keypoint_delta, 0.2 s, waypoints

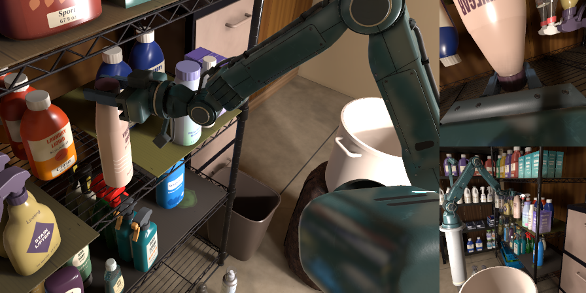R -197 424 640, -94 10 33, -33 0 -94, 44. Camera 1528, 5 65 76, 100 -8 0

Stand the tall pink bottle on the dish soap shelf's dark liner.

R500499500497499491503499509
